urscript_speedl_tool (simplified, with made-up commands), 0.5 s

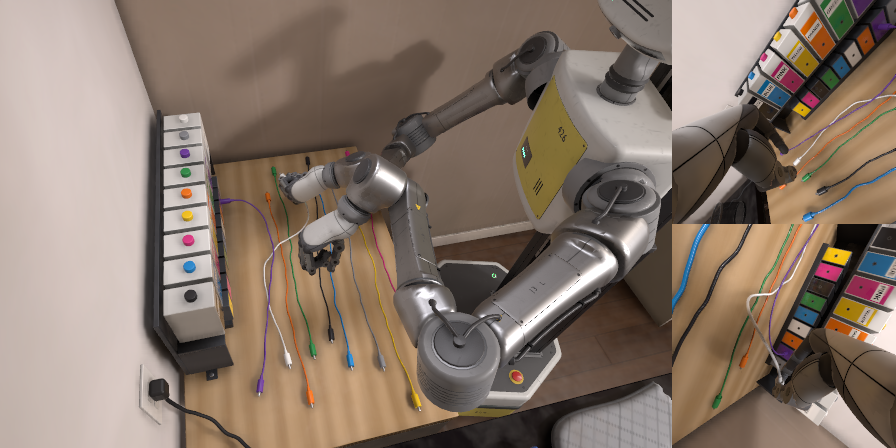R -93 846 791, -56 37 74, -68 30 -67, 1, tips 17 38 134, 18 62 136, 7 49 68, -11 47 60. L 4 769 476, 6 96 -26, 97 0 23, 11, tips 15 -31 134, 17 -70 136, 7 -47 81, -11 -43 71. Base. Camera 966, 4 79 61, 100 -4 0

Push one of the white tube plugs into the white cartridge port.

right: speedl(in_tool([0.018, 0.069, -0.057, -0.34, -0.27, -0.55]), a=5)
right: rq_move(255)
right: set_thumb([0.000, 0.006, -0.002])
right: set_index([0.001, -0.006, -0.004])
right: set_middle([0.000, 0.000, 0.000])
right: set_ring([0.000, 0.000, 0.000])
left: speedl(in_tool([0.000, 0.000, 0.000, 0.00, 0.00, 0.00]), a=5)
left: rq_move(227)
left: set_thumb([0.000, 0.000, 0.000])
left: set_index([0.000, 0.000, 0.000])
left: set_middle([0.000, 0.000, 0.000])
left: set_ring([0.000, 0.000, 0.000])
set_base([0.000, 0.000, 0.000])
